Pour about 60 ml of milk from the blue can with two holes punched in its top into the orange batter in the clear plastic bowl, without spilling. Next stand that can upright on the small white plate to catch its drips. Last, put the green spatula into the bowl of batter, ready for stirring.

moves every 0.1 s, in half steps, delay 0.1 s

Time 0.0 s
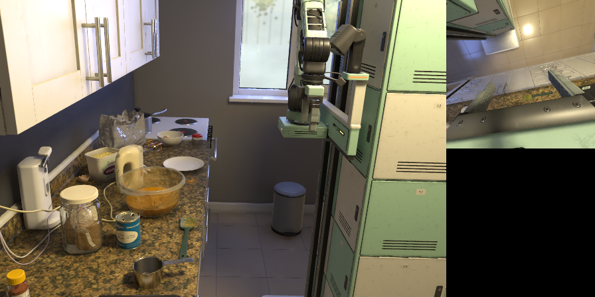C519 R566576543500600500500500400110e575483621

hold
R483502497500496500500
R456508493500488500500
R424516488500478500500
R405520486500468500500
R391524482501460498500
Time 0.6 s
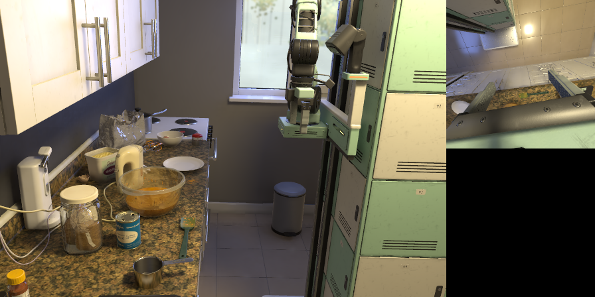C519 R555579541500600500511500401110e572485618

R383526483502452497500
R380530481500446496500
R379532483500440496500
R383536485503436495500
R383536483505432496500
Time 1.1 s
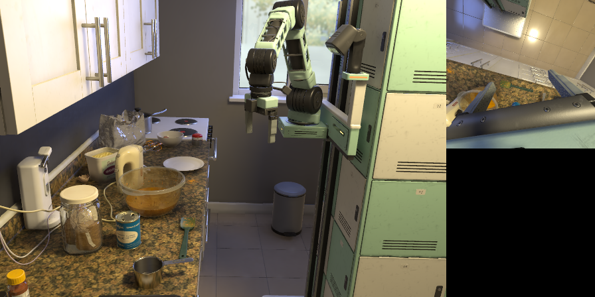C519 R524586537504600502555500416110e555493609

R390538484507432495500
R393538486507432495500
R399540487507432495500
R402540487509430496500
R409540486513430498500
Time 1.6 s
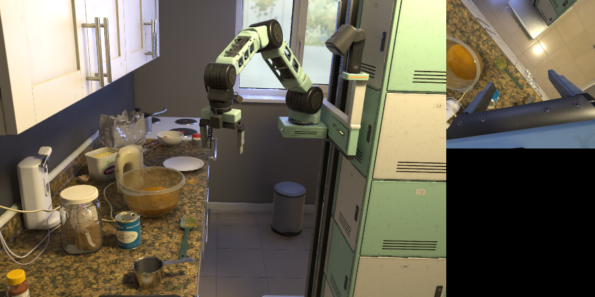C519 R496596533505599512593500463110e534511599

R413540488513432501500
R416542490513432501500
R418542491515432502500
R423542489516432504500
R427544487516432509500
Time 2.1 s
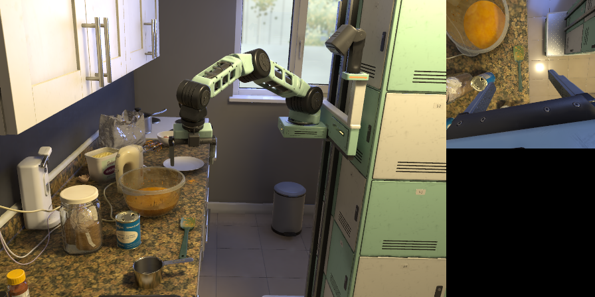C519 R473607530495597524597499523110e523535587

R429544488515432511500
R429544488516432513500
R433542485515432515500
R436544483514432517500
R436546483513432518500
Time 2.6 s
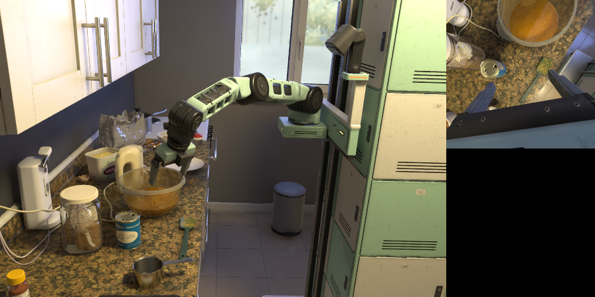C519 R454619528470591527567500574110e522554580

R444546482510434519500
R446546481508432523500
R450544479505434524500
R454546479502434524500
R460546478500436525500
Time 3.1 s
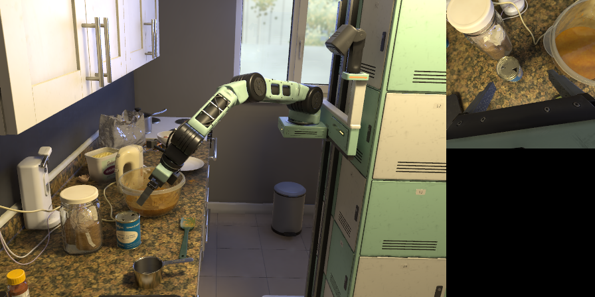C519 R440631524445583512520499598110e520554582

R470540481496444523500
R479534484495454518500
R488520489495468513500
R496512495498482508500
R502504497498492503500
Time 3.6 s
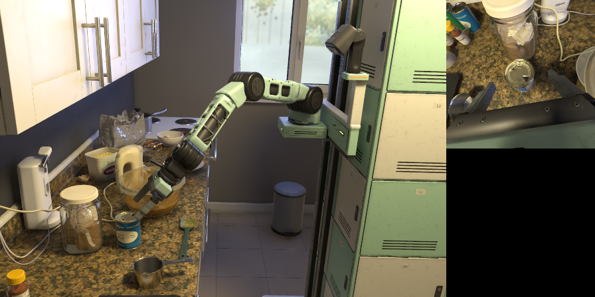C519 R432641519432571483475500597110e518553584

hold
hold
hold
hold
Re494500506
R504494500
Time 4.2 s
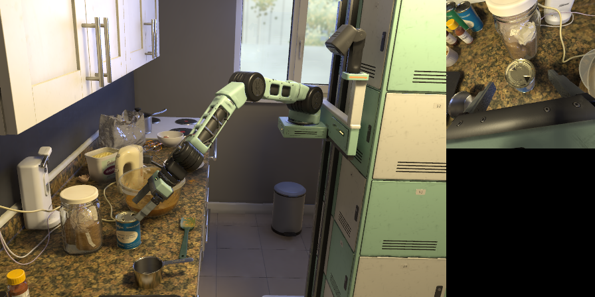C519 R432642519432571481473500596110e519553583

hold
hold
hold
R489520499
R480542495
R471560495
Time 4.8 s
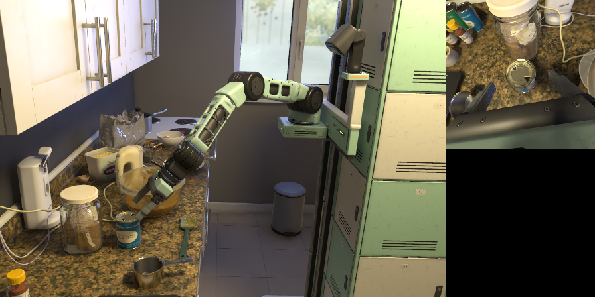C519 R432643519432571481473500596110e518554584

R470558492
R472556493
R476544494
R488526498
R497508501
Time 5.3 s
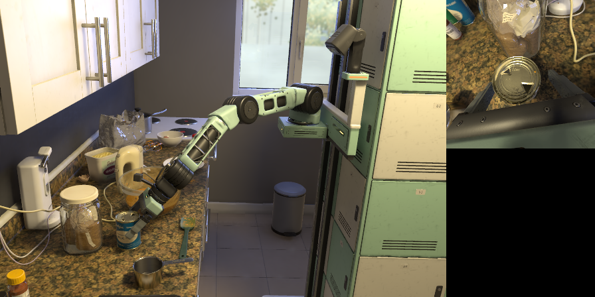C519 R424658517432571481473500596110e514576585

hold
R503498499
hold
R503498499500500500460
R502496501500500500460
R502496501500500500460
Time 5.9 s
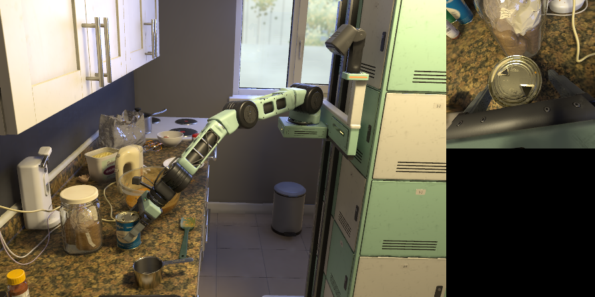C519 R423659517432571481473500596109e514578585

R502496501500500500460
R503498499500500500460
R503498499500500500490
R503498499500500500490
R502498501500500500490
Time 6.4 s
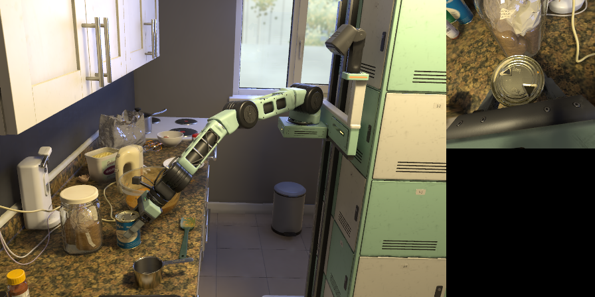C519 R423659517432571481473500596073e514578585

hold
hold
hold
hold
hold
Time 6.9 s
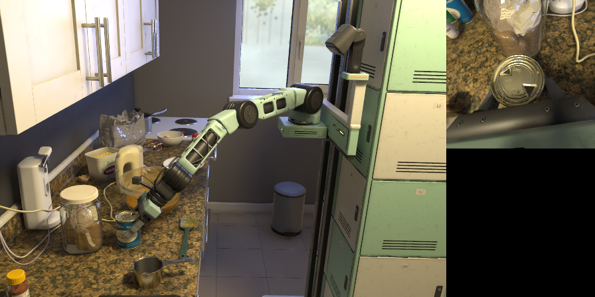C519 R423659517432571481473500596073e514578585

hold
hold
hold
R512484495500490500500
R526472490500478500500
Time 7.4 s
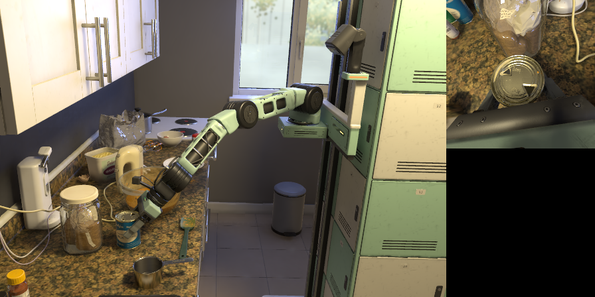C519 R423659517432571481473500596073e514578585

R542472482499466502500
R553486479500458500500
R550496480500462500500
R540496486500470500500
R535502490501474498500e505480498
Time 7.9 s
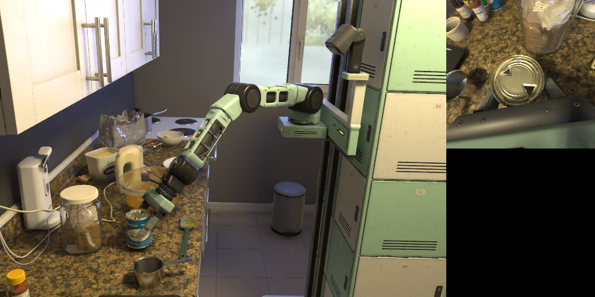C519 R434655512441571461445500584073e516563584

R535500490501474498500e468486537
R543498485500466500500e447490562
R552490476497456501500e448492565
R557494477497454501500
R550500480500460500500
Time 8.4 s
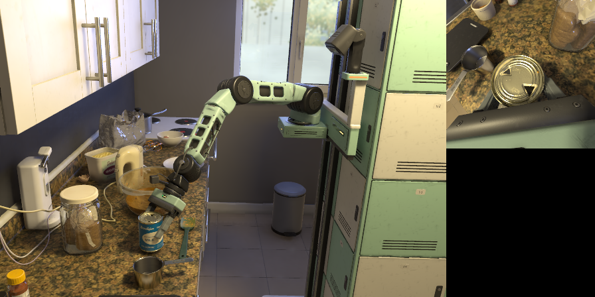C519 R445656508456571445422500563073e509559592

R535512487500474500500
R521518491498486499500
R508514498497494501500
hold
hold
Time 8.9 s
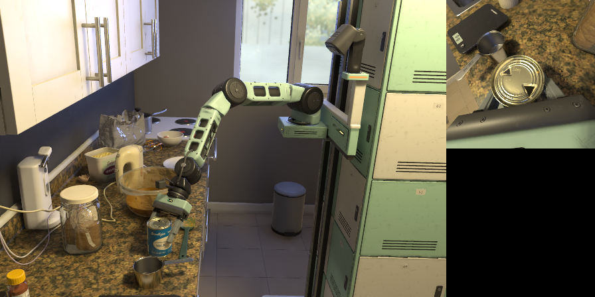C519 R451659506465570438413500549073e505562599

R502500501
hold
R502500501500500500525
hold
hold
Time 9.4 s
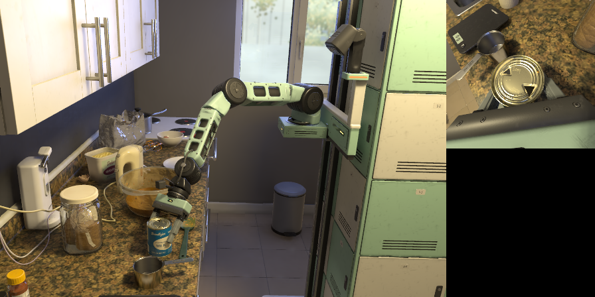C519 R451659506466570438413500549073e504563599

hold
hold
hold
R502498501500508500500
R499498502500520500500
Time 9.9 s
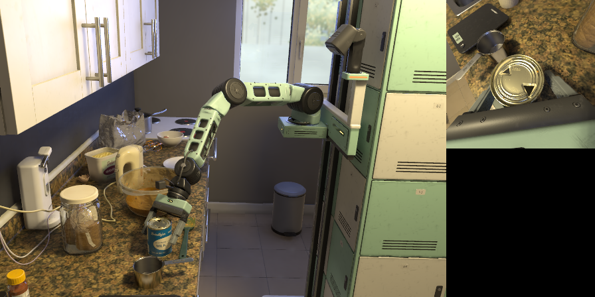C519 R451659506465570438413500549098e504563599

R499498502500534500500
R499496502502546501500
R499496502500552500500
R498496503500554500500
R496498507500550500500
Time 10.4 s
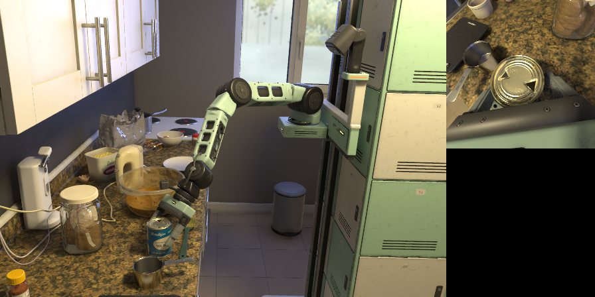C519 R450659506446571454436501576098e508562593

R502498505502538501500
R502500505502524501500
hold
R502498501500504500500
hold
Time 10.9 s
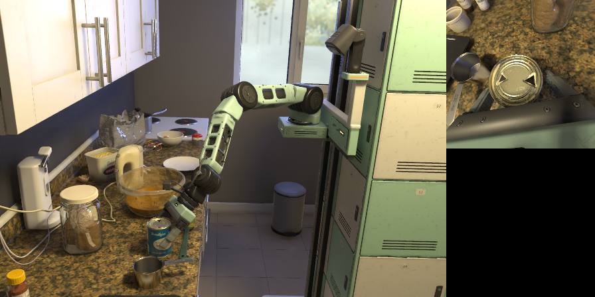C519 R449659507437571469456500590098e513564587

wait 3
R503498499500500500460
R503498499500500500460
R502498501500500500460
hold
R502496501499500502460
R503496499499500502490
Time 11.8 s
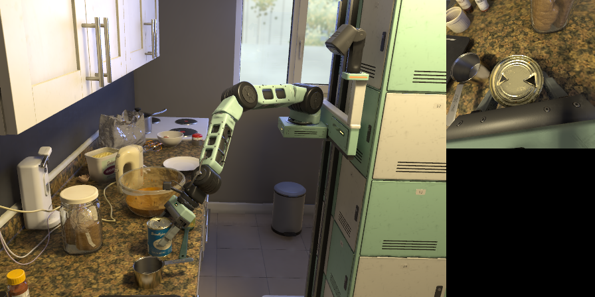C519 R449659507437571469456500590072e513564587

R503496499500500500490
R500498500500500500490
hold
hold
hold
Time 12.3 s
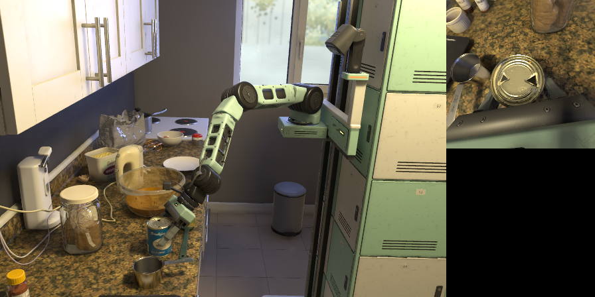C519 R449659507437571469456500590072e513564587

hold
hold
hold
hold
R501496498
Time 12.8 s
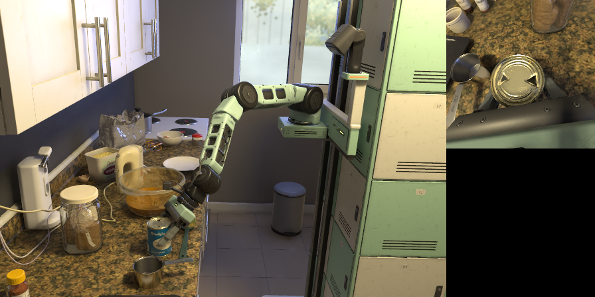C519 R449659507437571469456500590072e513564587

hold
hold
hold
R503470504
R500442509500504500500
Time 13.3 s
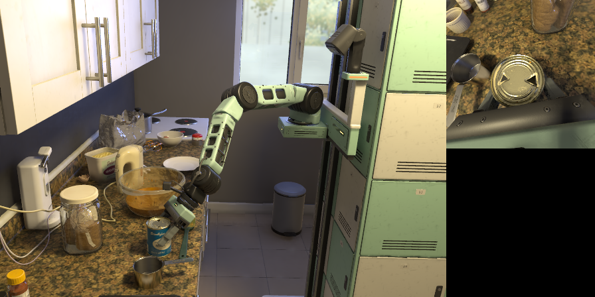C519 R449659507437571469456500590072e513564587

R494420524500518500500
R492418539500530500500
R489418549500536500500e502444517
R488424555500538500500
R484434557499538502500
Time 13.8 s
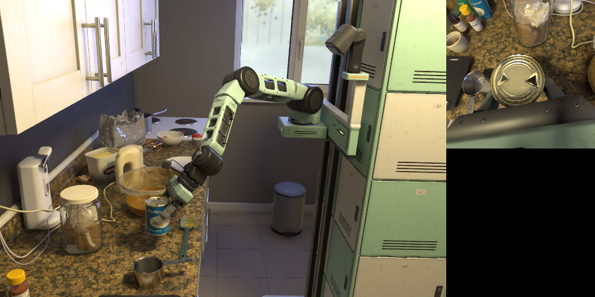C519 R448643513433571478469501595072e514550590

R480438560496540503500
R477448562496540503500
R476454564495538504500
R472460567493538505500
R469466568492538507500
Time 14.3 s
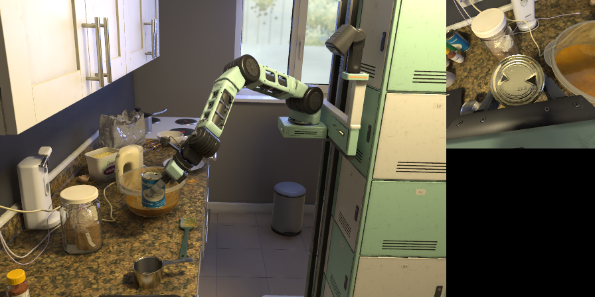C519 R441627529428569502506503600072e515541593

R467476571492536507500e488492521
R463482574489536508500
R461488574489536508500
R461490574488536509500
R463492571487532511500
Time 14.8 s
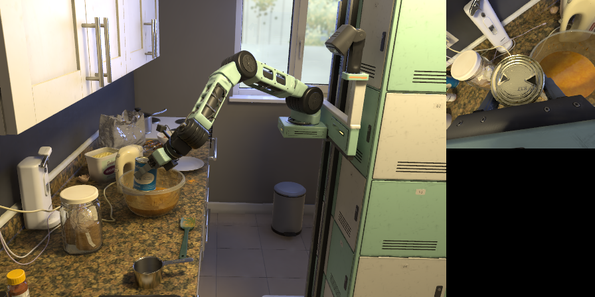C519 R432622548428566520538513592072e512539599

R463488571485530515500
R467488564480524519500e489488528
R472488558477516524500
R479490546477508528500
R485490531478502531500
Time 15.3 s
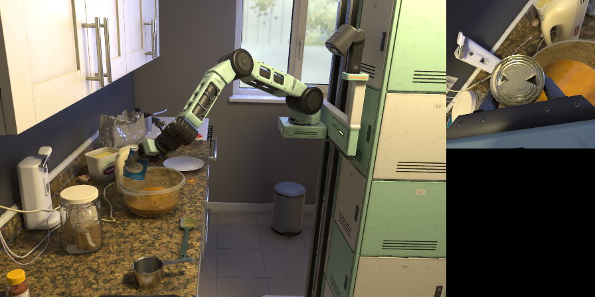C519 R422620565424560527555534577072e509536605

R490494522478500531500
R493496517476500530500
R496496511476500530500
R498494508476500530500
R500496504479500529500
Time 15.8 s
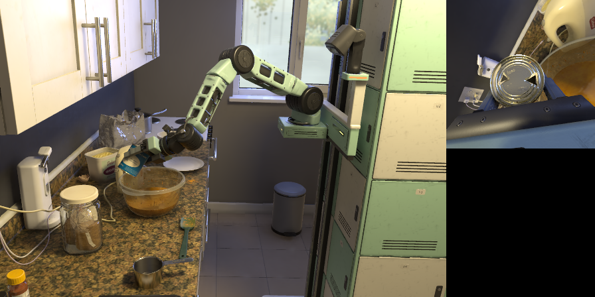C519 R419619571411542518542562566072e510533606

R501494503480500528500
R502496501482500524500
R503496502482500524500
R503496502484500521500e489522499
R504496500488500518500
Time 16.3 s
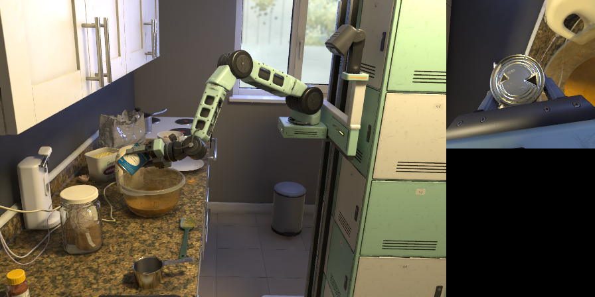C519 R418619572403522512525581553072e509538604

R503496502490502513500
R503496499493500508500
hold
hold
hold
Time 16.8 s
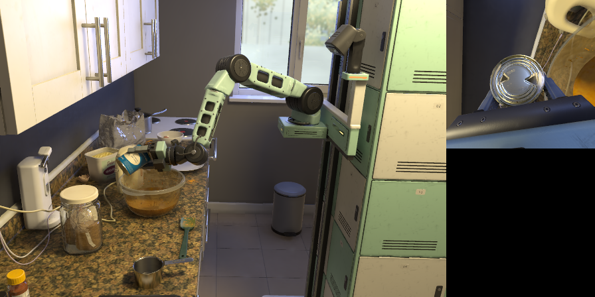C519 R418618572401514510517587547072e507541604

hold
hold
hold
hold
R504496500
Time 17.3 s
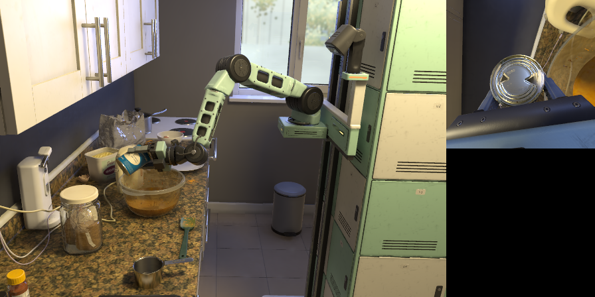C519 R418618572401514510517587547072e507541604

hold
hold
hold
R504490500495500509500
R506484501488500516500
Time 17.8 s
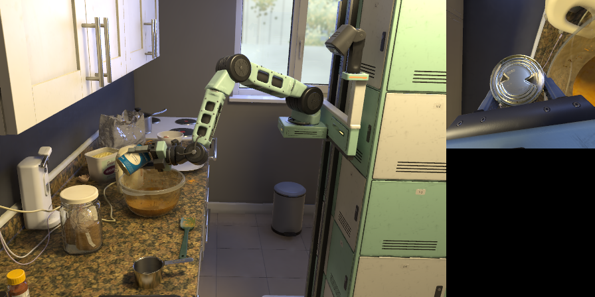C519 R419618572401514510517587547072e507540604

R506482501487500520500
R505482503488500518500
R505480503488500516500
R507478504488500516500
R507480504489500515500
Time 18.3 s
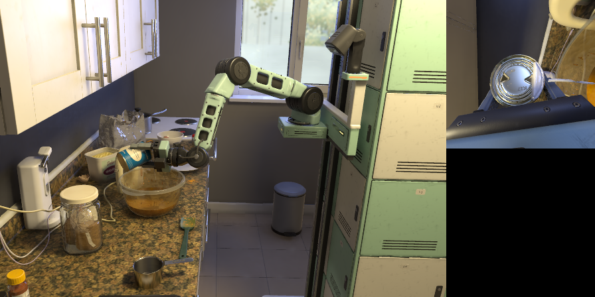C519 R419615572400500510504593537072e507543603

R507482504490500513500
R505484503491500511500
R506486501491500511500
R504488500492502509500
R504488500495502509500
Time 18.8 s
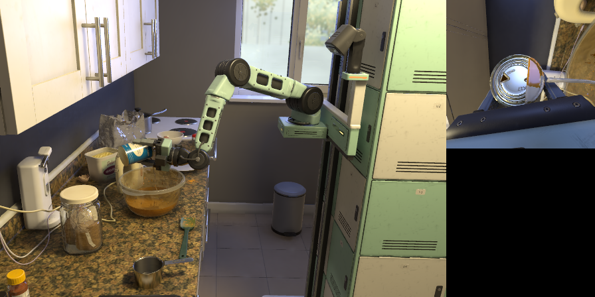C519 R420611573401490510493595529072e507544603

R503490502497500505500
R503492502498500503500
hold
R503496499499500502500
hold
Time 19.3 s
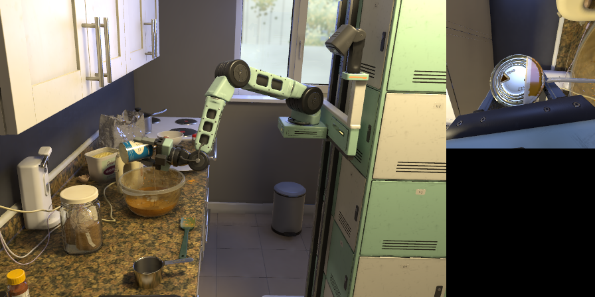C519 R421609573402486511490596527072e507545602

hold
hold
hold
hold
hold
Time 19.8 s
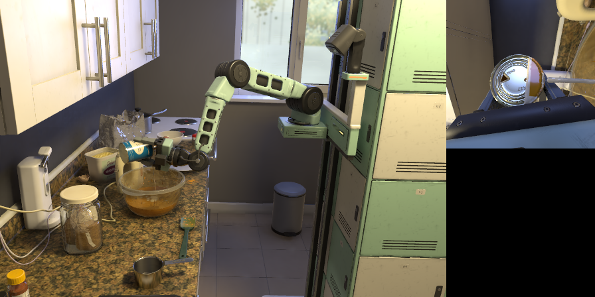C519 R421609573402486511489596526072e507545602

hold
hold
hold
hold
hold
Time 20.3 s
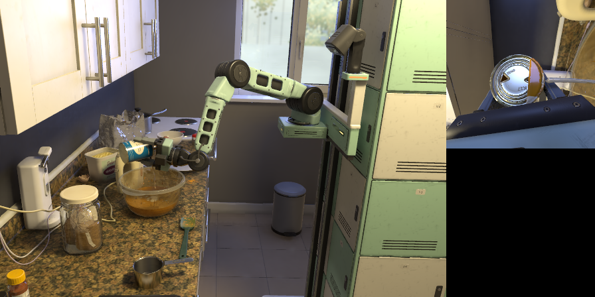C519 R421609573402486511489596526072e507545602

hold
hold
hold
hold
hold
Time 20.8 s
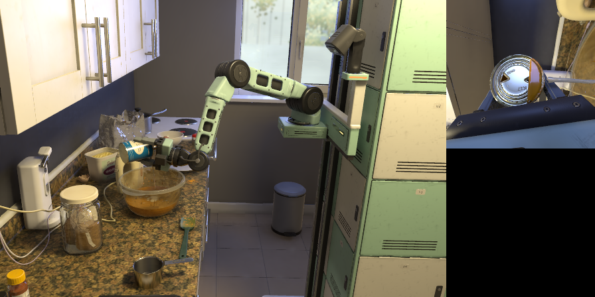C519 R421609573402486511489596526072e507545602

hold
hold
hold
hold
hold
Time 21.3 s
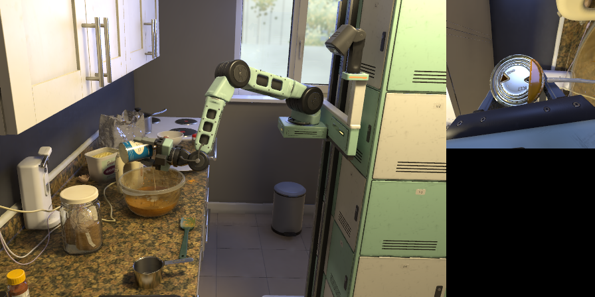C519 R421609573402486511489596526072e507545602

hold
R503498499501500498500
R501506498507500492500
R499514497511500485500
R497522496517500478500
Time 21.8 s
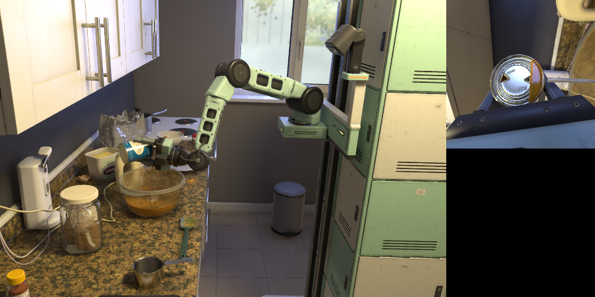C519 R421610573401487511490596527072e507545602

R496526495520500472500
R496528495522500469500
R496522495522500469500e500482512
R499516497524498470500
R500512500524498470500
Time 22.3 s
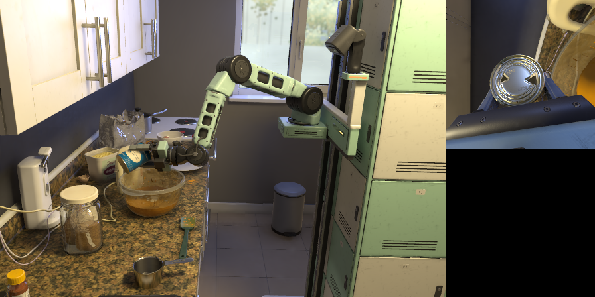C519 R419617572401510511514588544072e508541604

R503508504525500468500
R503502506522500469500
R507500513522500469500
R507498520524500470500
R510498526524500470500
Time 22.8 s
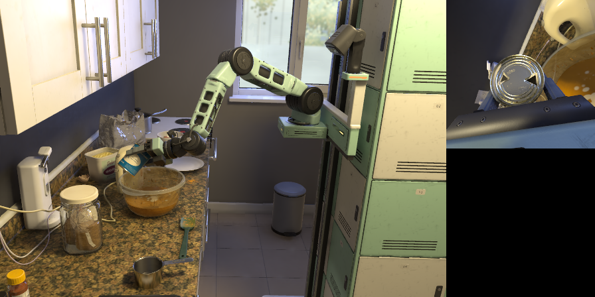C519 R419619573407535515536570562072e509534606

R514496536522502469500
R526496560519506470500
R536498584518508471500e503458543
R544498602514508478500e507454550
R545498608510510483500e509456549
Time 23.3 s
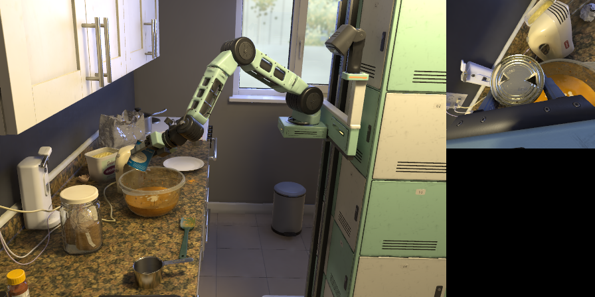C519 R423619584419553525552547571072e511525613

R547498609508512486500e513458546
R546498610507512488500
R549498610507512488500
R547498609507512488500
R546498606507512488500
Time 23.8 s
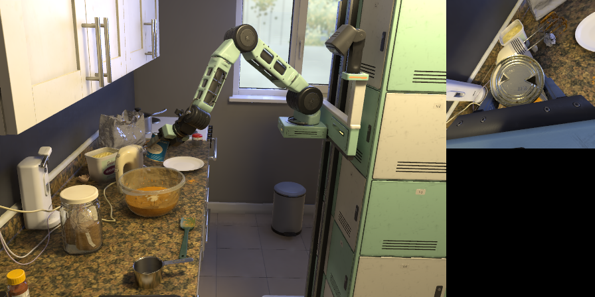C519 R435620614431562537565532569072e514514625

R547498609507512488500
R548498607505512487500
R548498607507512488500
R547500609507512488500e510480547
R545504608507510488500
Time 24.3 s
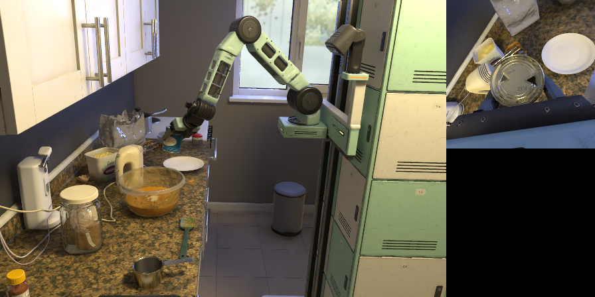C519 R446620639441567546574522564072e518507635

R541512608507510488500
R534522606507510488500
R527534604506510490500
R521548599504510489500
R509564587503508490500
